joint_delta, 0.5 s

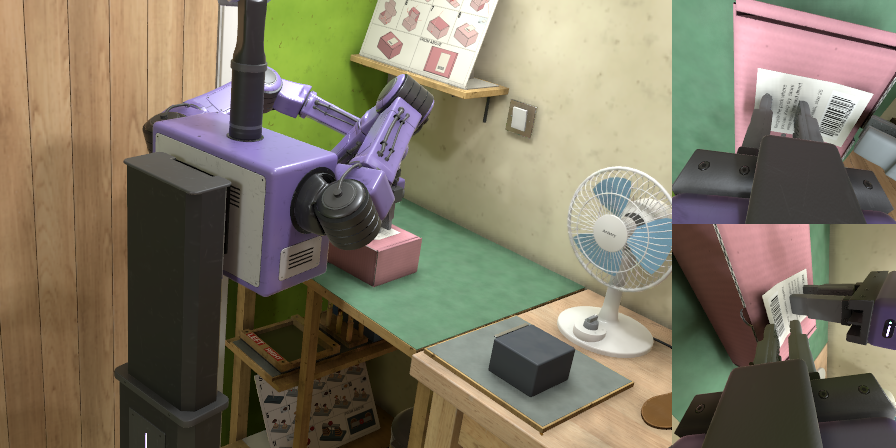R joints 126 -11 51 114 -96 -85 75, 471 36 128, 82 -8 -57, 57 -6 82, 15. L joints 107 11 59 75 -43 -81 -18, 560 33 108, 3 0 -100, -99 10 -3, 27. Torso joints 816. Base. Camera -941 -1041 864, 72 58 -38, 66 -75 10

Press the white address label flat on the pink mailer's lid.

R618798503739542580336554 L526519498548491512517501 T499 B500500500
